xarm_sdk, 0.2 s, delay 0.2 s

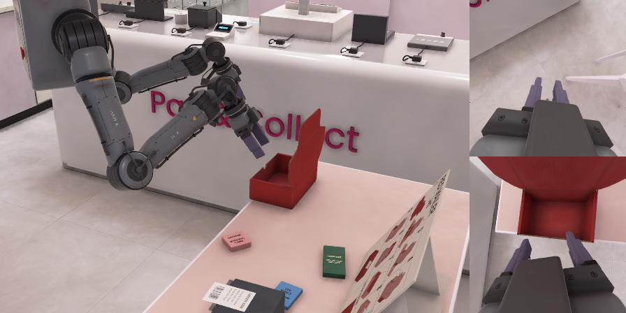R 501 -323 121, 47 -28 -83, -58 -81 -6, 73. L 626 104 121, 47 -1 -88, -1 -100 0, 26. Base. Camera -187 -1657 795, 37 82 -43, 91 -41 1
right.set_servo_cartesian([500.8, -323.1, 120.8, -176.1, -33.2, -37.9])
right.set_gripper_position(660)
left.set_servo_cartesian([625.6, 104.2, 121.4, 180.0, -28.1, -0.7])
left.set_gripper_position(235)
base.move(0.0, 0.0, 0.0)

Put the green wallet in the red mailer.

right.set_servo_cartesian([445.6, -414.2, 120.2, -176.5, -33.5, -53.3])
left.set_servo_cartesian([625.4, 104.1, 121.3, 180.0, -28.1, -0.7])
